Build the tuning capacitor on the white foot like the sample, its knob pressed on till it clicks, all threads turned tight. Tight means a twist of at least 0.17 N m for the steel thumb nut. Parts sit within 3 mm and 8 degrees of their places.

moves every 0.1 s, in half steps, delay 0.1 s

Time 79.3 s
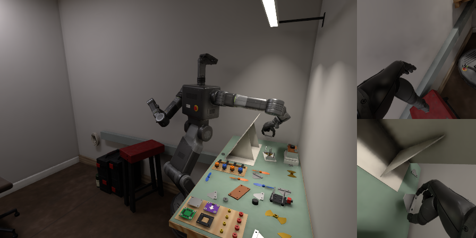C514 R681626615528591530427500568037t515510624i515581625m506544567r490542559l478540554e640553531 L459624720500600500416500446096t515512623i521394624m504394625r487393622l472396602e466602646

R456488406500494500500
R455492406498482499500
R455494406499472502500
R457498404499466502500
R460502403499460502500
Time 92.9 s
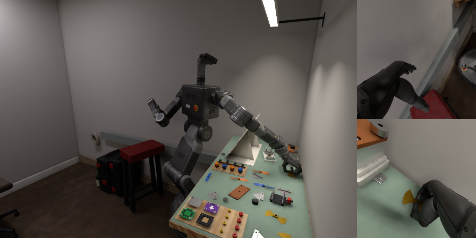C514 R668651507500600501588500453002t518533606i518558608m506543570r490540563l479539556e583558503 L459624720500600500416500446096t515512623i521394624m504394625r487393622l472396602e466602646

R499454510500496500500i501494497m500500497r500500497l500500498
R498426529498488499500m500500497r500501497l500500498
R498404551498476501500e466452494
R496386572500462500500m500500497r500501497l500501498
R495376582502450501500
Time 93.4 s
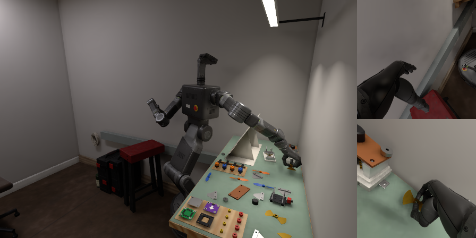C514 R667636513500600500593500462002t518533606i518558608m506544566r490541559l479540553e578549502 L459624720500600500416500446096t515512623i521394624m504394625r487393622l472396602e466602646

R497372589502436501500
R500378594504426501500m500501498r500501499l500501499e487406509
R500398585504422499500e493428510
R502418573506424500500e494462507
R502436565506424500500t500505498m500501500r499501499e498504499
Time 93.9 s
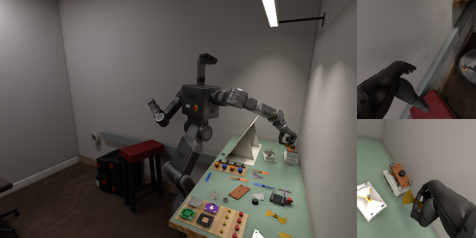C514 R666609533499600501599501516003t518533606i518558608m506545563r490542556l478541551e576531503 L459624720500600500416500447096t515512623i521394624m504394625r487393622l472396602e466602646

R501448563506418502500e508540494
R501458563504410501500
R499472560504402501500
R498484556504396501500
R496500551502392501500i502493496
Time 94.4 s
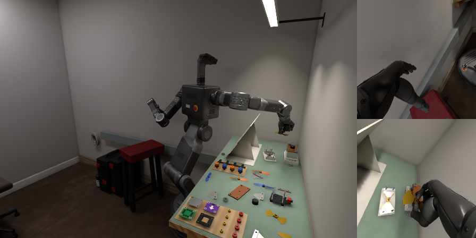C514 R666599548496600503557500582003t518533606i518558608m506545563r490543556l478542551e585541502 L459624720500600500416500446096t515512623i521394624m504394625r487393622l472396602e466602646

R493514546500390500500
R490528541500390500500
R489538536500390500500
R489550532501392498500
R488560528501394498500
